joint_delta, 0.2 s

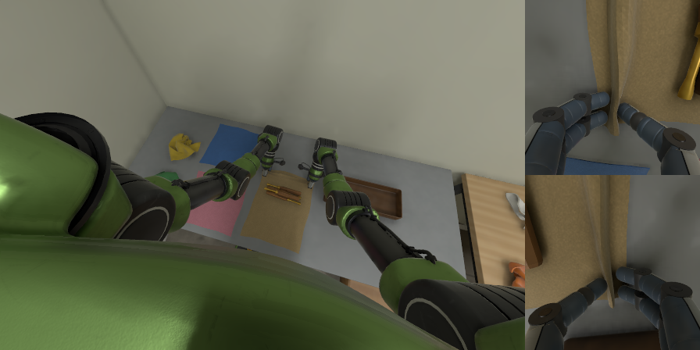R joints -13 30 40 9 -109 13, 526 -101 817, 0 0 -100, 100 0 0, 10, tips 0 -14 146, 12 13 147, -12 13 147. L joints -10 27 45 7 -111 11, 519 130 817, 0 0 -100, -100 -1 0, 8, tips 0 13 145, 12 -12 146, -12 -12 146. Torso joints 758. Base. Head 18 66. Camera 90 18 1741, 39 13 -91, 30 -95 0

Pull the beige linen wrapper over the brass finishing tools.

R499493506500500501492t500505500i500495500m500495500 L500494505500501500493t500496500i500504500m500504500 B500500500
